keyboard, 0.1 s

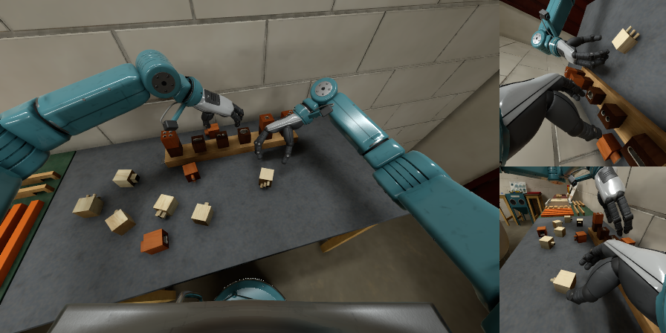R 68 385 330, -17 77 -61, -96 0 27, 59, tips 15 10 125, 21 84 126, 4 84 126. L -85 332 424, -6 91 41, -99 0 -16, 74, tips 15 -2 125, 21 -91 126, 4 -92 126. Base. Camera 458, 0 79 61, 100 0 0

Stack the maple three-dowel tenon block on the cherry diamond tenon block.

R> s1 L> a13 f13 w15 i1 q2
